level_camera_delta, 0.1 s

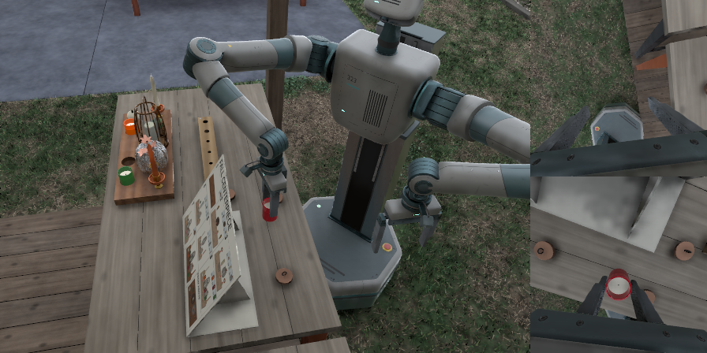R 30 976 869, 0 100 0, -36 0 93, 49. L 386 920 683, 2 100 -2, -99 2 -15, 128. Base. Camera 1065, 1 70 72, 100 -2 0

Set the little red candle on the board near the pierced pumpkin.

R480438521500502500490 L501500501500500500500 B500500500
